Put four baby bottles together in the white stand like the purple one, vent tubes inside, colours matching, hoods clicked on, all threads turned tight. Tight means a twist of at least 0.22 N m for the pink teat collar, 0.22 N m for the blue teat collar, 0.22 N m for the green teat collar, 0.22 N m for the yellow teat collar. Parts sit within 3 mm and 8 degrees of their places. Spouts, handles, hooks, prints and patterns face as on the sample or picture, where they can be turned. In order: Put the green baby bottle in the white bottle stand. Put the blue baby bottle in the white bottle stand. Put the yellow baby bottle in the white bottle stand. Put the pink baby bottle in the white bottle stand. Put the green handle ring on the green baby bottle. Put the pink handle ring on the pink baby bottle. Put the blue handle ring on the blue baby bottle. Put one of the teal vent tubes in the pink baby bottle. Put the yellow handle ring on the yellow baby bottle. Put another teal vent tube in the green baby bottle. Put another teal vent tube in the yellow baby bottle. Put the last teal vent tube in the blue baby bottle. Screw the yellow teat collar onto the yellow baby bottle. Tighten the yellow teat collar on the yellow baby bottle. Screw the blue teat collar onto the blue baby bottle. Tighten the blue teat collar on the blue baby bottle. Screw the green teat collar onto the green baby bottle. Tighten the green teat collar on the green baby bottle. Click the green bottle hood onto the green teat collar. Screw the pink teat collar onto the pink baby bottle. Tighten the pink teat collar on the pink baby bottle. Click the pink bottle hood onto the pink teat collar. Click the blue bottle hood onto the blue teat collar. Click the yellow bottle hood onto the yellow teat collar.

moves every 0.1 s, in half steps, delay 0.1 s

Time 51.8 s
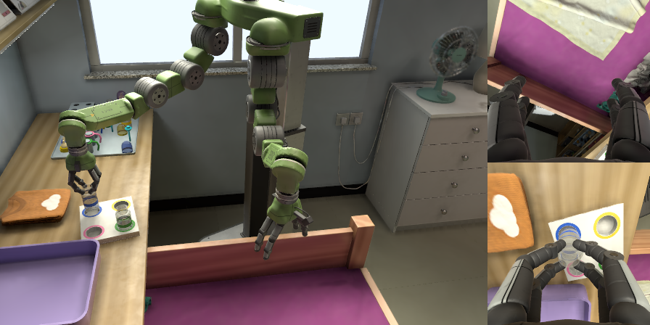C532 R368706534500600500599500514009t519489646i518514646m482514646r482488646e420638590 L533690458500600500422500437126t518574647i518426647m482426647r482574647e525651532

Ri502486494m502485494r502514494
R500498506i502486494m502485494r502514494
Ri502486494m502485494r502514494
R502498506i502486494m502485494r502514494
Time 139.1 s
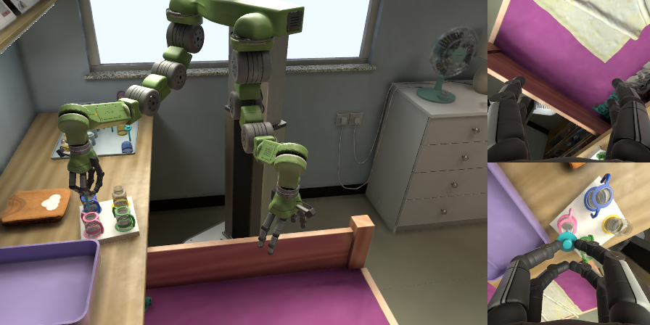C532 R383687506500600501532499595017t518483646i518516646m482507642r482494643e415639574 L534690465500600500432500427126t518574647i518426647m482426647r482574647e516651536

hold
hold
hold
hold
R498498506
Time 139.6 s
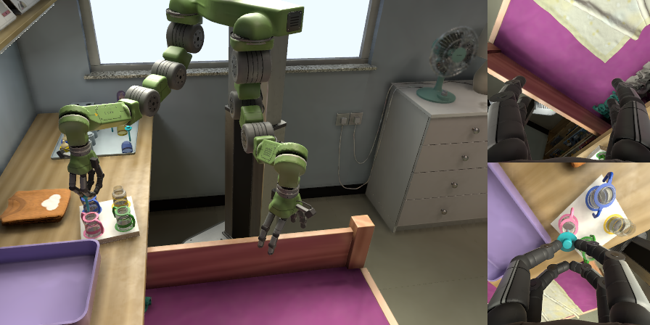C532 R383688505500600500532500595017t518483646i518516646m482507642r482494643e415639575 L534690465500600500432500427126t518574647i518426647m482426647r482574647e516651536

R497498508
hold
hold
hold
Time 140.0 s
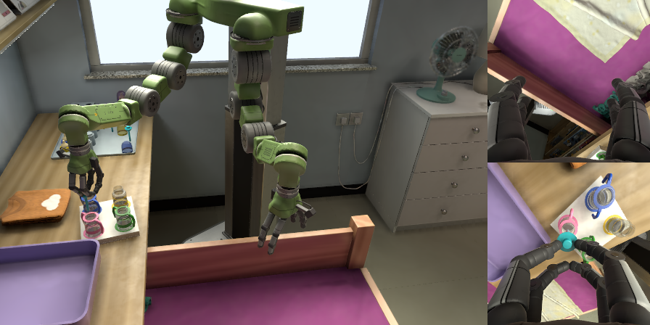C532 R382688506500600500532500595017t518483646i518516646m482507642r482494643e415639575 L534690465500600500432500427126t518574647i518426647m482426647r482574647e516651536

R502504502e498508494
R502510502
R502516504
R500518504
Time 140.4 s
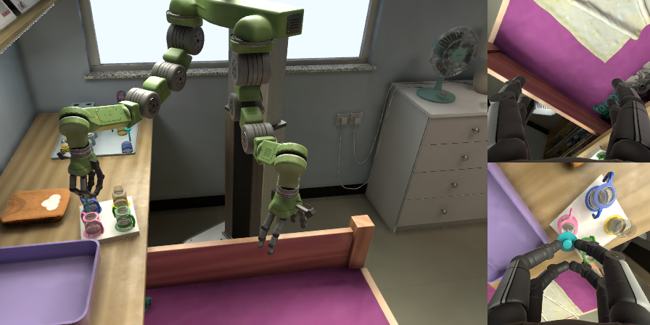C532 R382690506500600500532500595017t518483646i518516646m482507642r482494643e415641575 L534690465500600500432500427126t518574647i518426647m482426647r482574647e516651536

R502536504
R502550504
R502560502
R500558502
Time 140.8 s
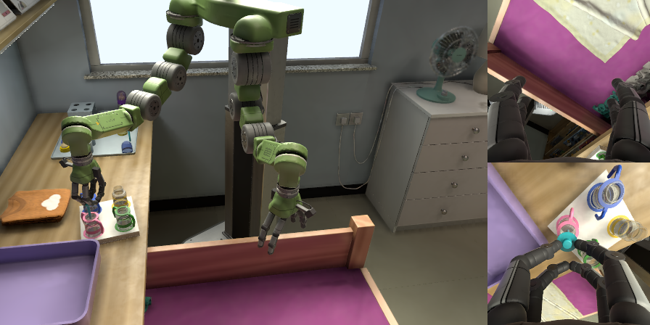C532 R383697506500600500532500595017t518483646i518516646m482507642r482494643e415644575 L534690465500600500432500427126t518574647i518426647m482426647r482574647e516651536

R500544504
R500526504
R500516504
R502512504
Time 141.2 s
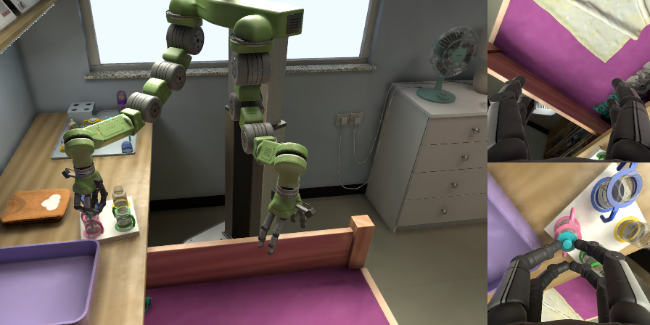C532 R382707506500600500532500595017t518483646i518516646m482507642r482494643e416646576 L534690465500600500432500427126t518574647i518426647m482426647r482574647e516651536

hold
R502500502
hold
hold
hold
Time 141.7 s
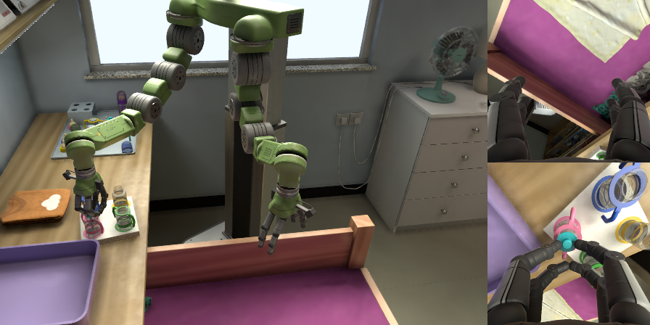C532 R383709506500600500532500595017t518483646i518516646m482507642r482494643e416646576 L534690465500600500432500427126t518574647i518426647m482426647r482574647e516651536

R500500504i500487495m500498500r500502499
Rt500501499i500496498m500507502r500493502
Rt500486500i500513500m500523504r500477504
R500498502t500476501i500525501m500533504r500466504
R500490502t500475500i500526501m500529502r500470502
R500478506t500480499
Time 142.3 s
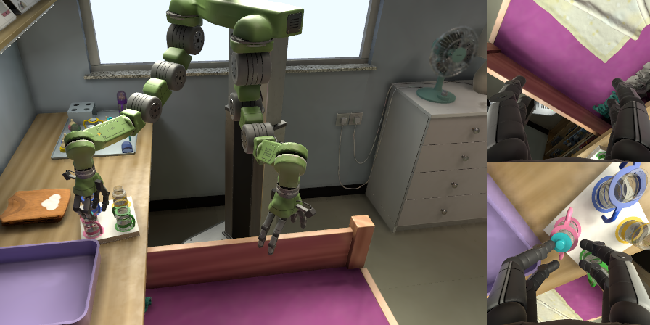C532 R382709506500600500532500595037t518472646i518525647m482524646r482476646e416646576 L534690465500600500432500427126t518574647i518426647m482426647r482574647e516651536

R499460512t500492499
R494448524500498500500t500499500
R484456553500496500500t500503501
R474472584502496498500
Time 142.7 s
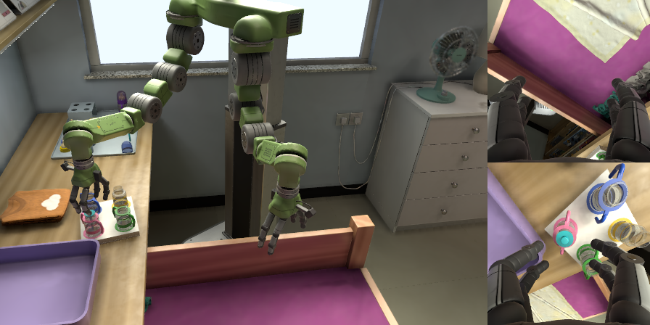C532 R381700509499600499531501595071t518455646i518542647m482542646r482458646e416647578 L534690465500600500432500427126t518574647i518426647m482426647r482574647e516651536

R466488606502496498500t500502500
R463496612500494500500
R463502614502494500500
R463500614502494498500
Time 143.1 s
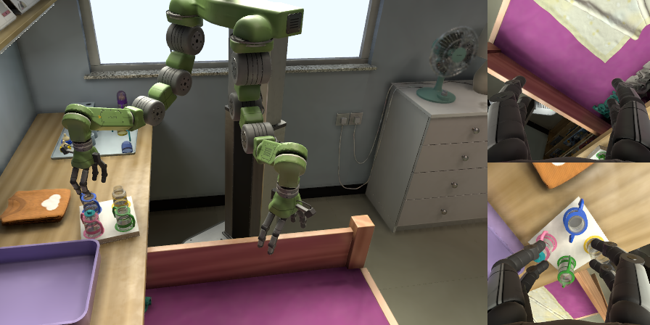C532 R375698527500600499528501596069t518457646i518542647m482542646r482458646e415656591 L534690465500600500432500427126t518574647i518426647m482426647r482574647e516651536

R465500612502494498500
R463502612502494500500
R463506614502494500500
R463510614502494500500
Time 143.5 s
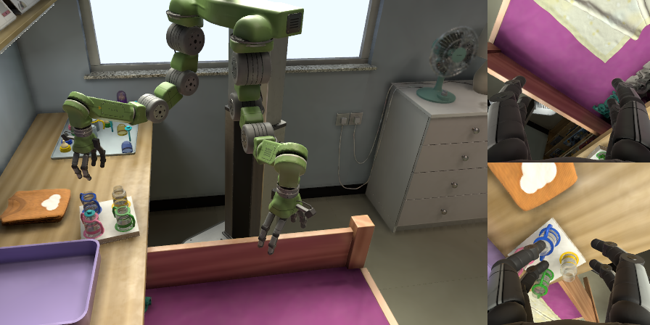C532 R366698553500600499524501597068t518458646i518542647m482542646r482458646e416661606 L534690465500600500432500427126t518574647i518426647m482426647r482574647e516651536

R463512614504494500500
R463512614504494498500
R463512612502494498500
R463512612502494500500
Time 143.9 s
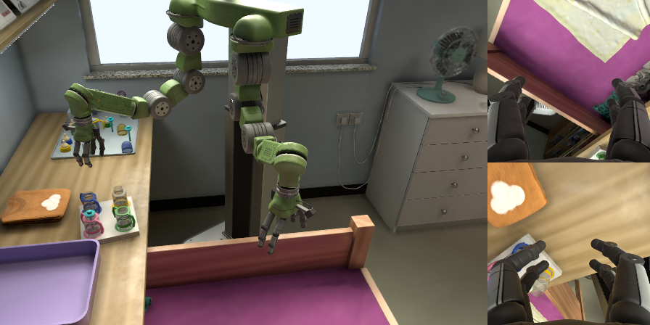C532 R358700577500600499519500598068t518458646i518542647m482542646r482458646e417663618 L534690465500600500432500427126t518574647i518426647m482426647r482574647e516651536

R463512612502494500500
R464510610500494500500
R466512610500496500500
R466512610502496502500
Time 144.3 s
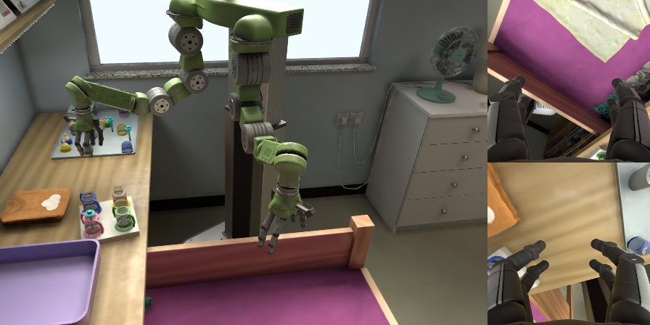C532 R350702600500600499515501599068t518458646i518542647m482542646r482458646e418664628 L534690465500600500432500427126t518574647i518426647m482426647r482574647e516651536

R466512610502494500500
R466510610502494500500
R464510610502494500500
R464510610502494502500
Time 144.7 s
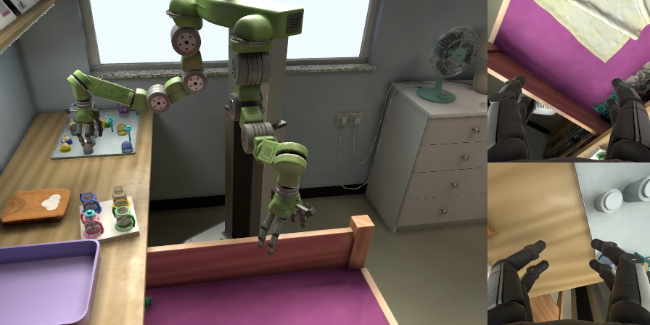C532 R342705623501600499511501599068t518458646i518542647m482542646r482458646e416663635 L534690465500600500432500427126t518574647i518426647m482426647r482574647e516651536

R466510610502494502500
R466510610502494500500
R466510608500494500500
R466510608
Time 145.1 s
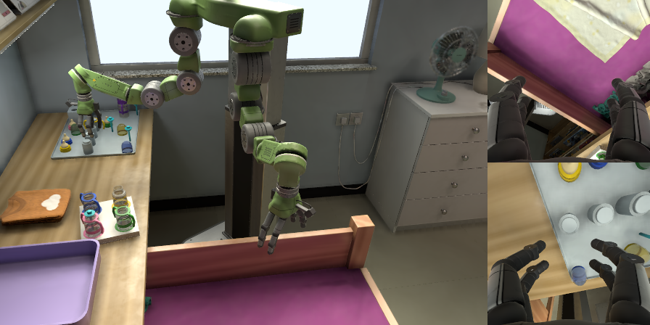C532 R334708646501600500507500600068t518458646i518542647m482542646r482458646e410662641 L534690465500600500432500427126t518574647i518426647m482426647r482574647e516651536

R466510610502496502500
R466510610502494502500
R466510608502494502500
R466510608502494502500
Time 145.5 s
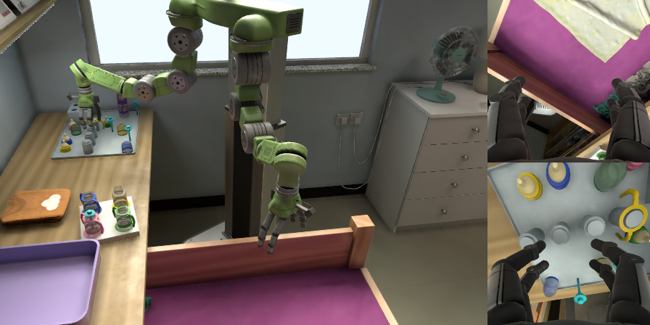C532 R327710666501600499503501600068t518458646i518542647m482542646r482458646e401659650 L534690465500600500432500427126t518574647i518426647m482426647r482574647e516651536

R466510604502498502500
R468510598
R474516578502498502500
R479520559500494502500
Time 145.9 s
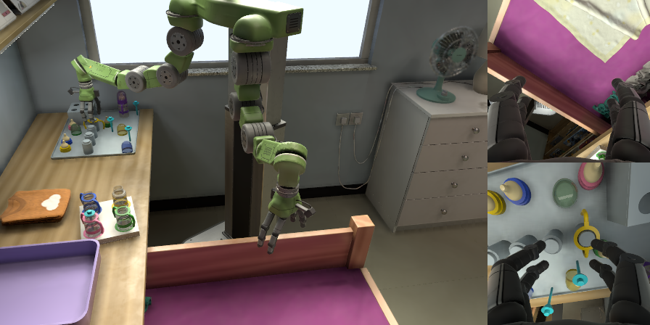C532 R319713691500600500501500600068t518458646i518542647m482542646r482458646e392653661 L534690465500600500432500427126t518574647i518426647m482426647r482574647e516651536

R487520535500494502500
R494514520
R500508506
hold
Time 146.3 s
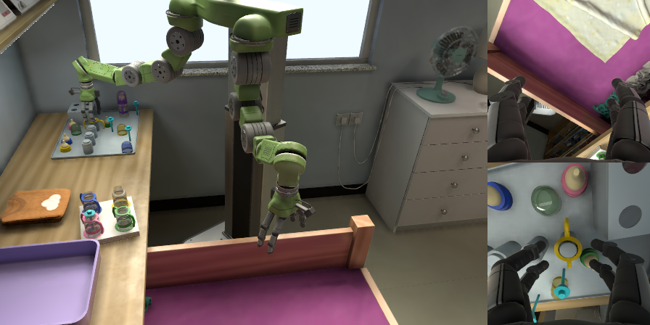C532 R317717698500600499498501600068t518458646i518542647m482542646r482458646e387649667 L534689465500600500432500427126t518574647i518426647m482426647r482574647e516651536

hold
hold
hold
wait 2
R504498498
